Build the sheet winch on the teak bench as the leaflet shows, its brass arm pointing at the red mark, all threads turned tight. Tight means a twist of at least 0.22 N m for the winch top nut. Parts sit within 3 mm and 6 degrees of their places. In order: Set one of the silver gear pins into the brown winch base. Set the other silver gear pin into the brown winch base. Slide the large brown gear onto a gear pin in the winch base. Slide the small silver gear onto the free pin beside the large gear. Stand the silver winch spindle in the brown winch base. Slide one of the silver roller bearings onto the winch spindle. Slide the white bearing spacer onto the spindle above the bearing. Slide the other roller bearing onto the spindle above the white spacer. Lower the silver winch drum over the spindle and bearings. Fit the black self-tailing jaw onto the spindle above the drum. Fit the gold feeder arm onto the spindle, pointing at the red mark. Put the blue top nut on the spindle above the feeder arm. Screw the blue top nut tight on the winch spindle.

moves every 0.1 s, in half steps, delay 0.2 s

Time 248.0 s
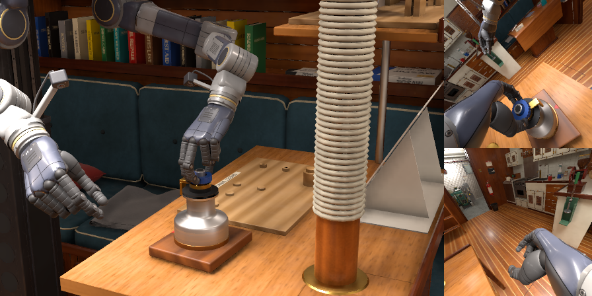C517 R453587468571571505506501400020t515523624i515571625m506543574r490541566l479539560e340546516 L489601543500600500569500572038t515480624i524427625m506427625r490457555l478459551e492547632

Lt501486497i499509498m500506499
L498498506500506498500
Lt502484497i499510498m500507499
Lt502482496i499511498m500508498
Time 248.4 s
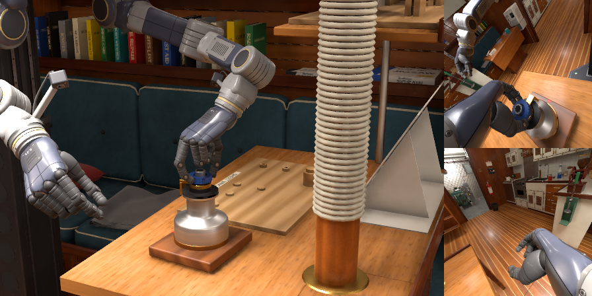C517 R453587468571571505506501400020t515523624i515571625m506543574r490541566l479539559e340546516 L489601543499600500588500548038t515480624i524427625m506427625r490457555l478459551e487544624

L496498504t501491499i499506499m500504499
L496498502t501500500i499500500m500500499
L496498502500484500500t500501500i500498500m500498500
L496498502500458500500t500502500i500497500m500497500
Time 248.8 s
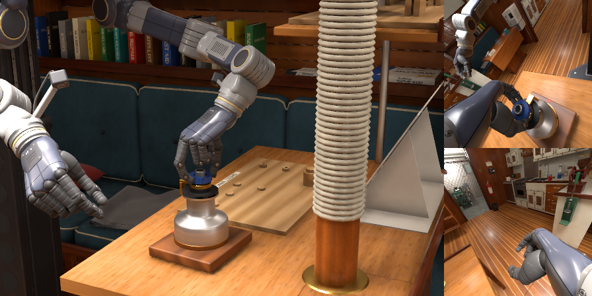C517 R453587468571571505506501400020t515523624i515571625m506543574r490541566l479539560e340546516 L489601543500600500588500548039t515481625i524427625m506427625r490457555l478459551e487544623

L498500504500436500500t500502500i500496500m500495501e541520574
L498500504498422500500m500497500
L498498504498416500500t501501500i500498500m500498500
L498496502498418500500t501500500r500501502l501502502e525486553
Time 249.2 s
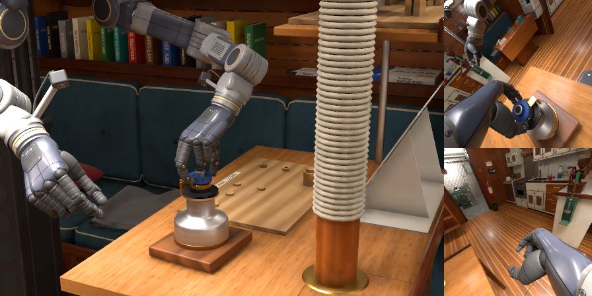C517 R453587468571571505506501400020t515523624i515571625m506543574r490541566l479539559e340546516 L489601543500600501566499576046t514484625i524424625m506423626r490457555l478459551e495548638

L500498500498424500500r500502506l500502505
L500498502500426500500r500502505l500501504e509488519
L498498502500426502500r500503504l500501503e496520506
L498498502498424502500r500502503l500499503e484548493
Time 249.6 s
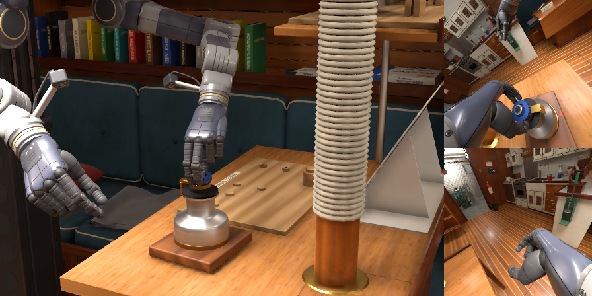C517 R453587468571571505506501400020t515523624i515571625m506543574r490541566l479539559e340546516 L489601542500600500511500599048t515485625i524423625m506422625r490459559l478461554e499545646

L500498502500416500500r500501503e470560476
L502500504502404500500l500499503
L502500504502396500500r500500502
L500500504500394498500r500500502
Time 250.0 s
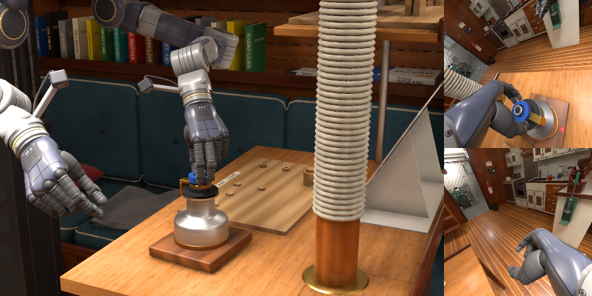C517 R453587468571571505506501400020t515523624i515571625m506543574r490541566l479539560e340546516 L489601542499600500452500588048t515485625i524423625m506422625r490461563l478460557e494555641

L500500504500392498500l501501501
L500500506502392500500r500499501e442480405
L498500506502394502500
L500498506502398500500t500499500e426472412
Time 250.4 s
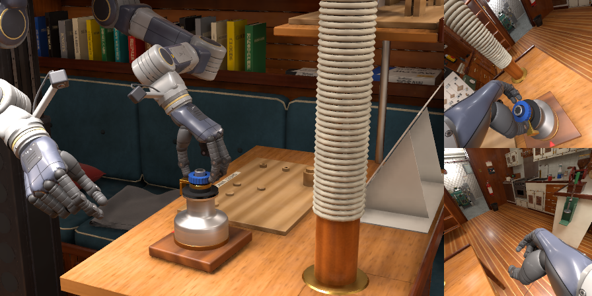C517 R453587468571571505506501400020t515523624i515571625m506543574r490541566l479539559e340546516 L489601542500600499404500527048t515485625i524423625m506422625r490461565l478460559e484554624

L498500506504406500500
L496498506502420500500
L496498506500438500500
L498498506500468500500
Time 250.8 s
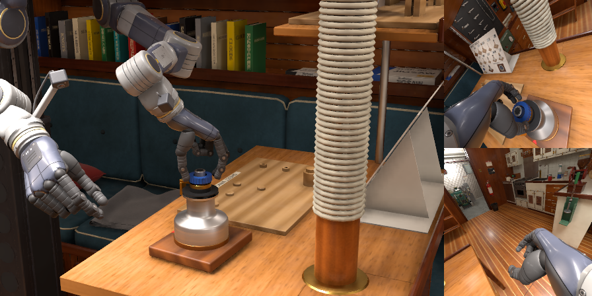C517 R453587468571571505506501400020t515523624i515571625m506543574r490541566l479539559e340546516 L490601543500600500411500455048t515485625i524423625m506422625r490460566l479461559e468548608

hold
L498498506500500500500
hold
Li500505500m501505500
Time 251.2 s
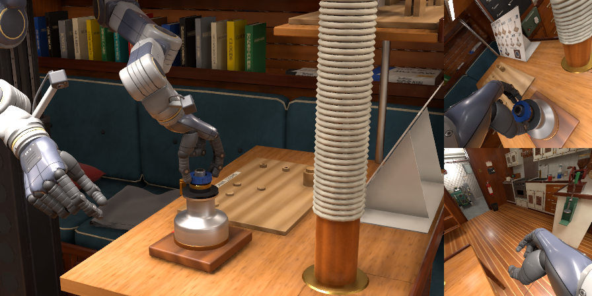C517 R453587468571571505506501400020t515523624i515571625m506543574r490541566l479539559e340546516 L489601543500600500422500437048t515485625i524423625m506422625r490460566l479461559e463546604

hold
Li500505500m500505500
Lt500498500i500501500m500501500
Lt500491499i500503499m500503499r500500499l500500499
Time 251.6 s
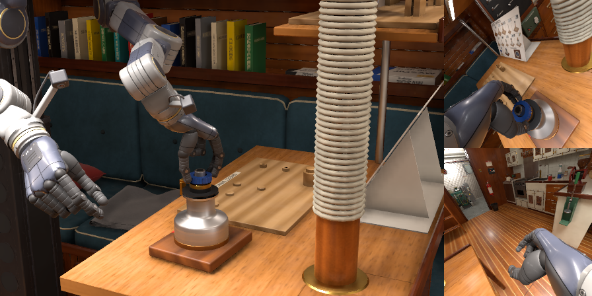C517 R453587468571571505506501400020t515523624i515571625m506543574r490541566l479539559e340546516 L489601543500600500422500437044t515485625i524427625m507426625r490460566l479461559e463546604

Lt501483498i499506499m500506498r500500497l500500497
Lt501478496i499509498m500508497
Lt501480496r500500497
Lt501479495i499511498m499510497r500500497l501499498
Ll501499498
